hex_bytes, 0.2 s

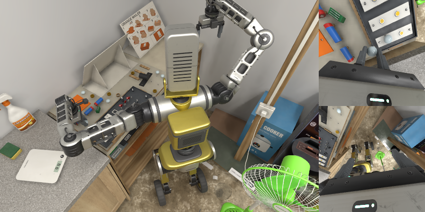R 223 650 966, 0 100 0, 96 0 27, 110. L -489 987 682, 19 98 7, 33 0 -94, 29. Base. Camera 1088, -4 78 62, 100 6 0

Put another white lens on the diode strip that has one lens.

80080080080080080000095699087171A7EAC0DFFF800800800
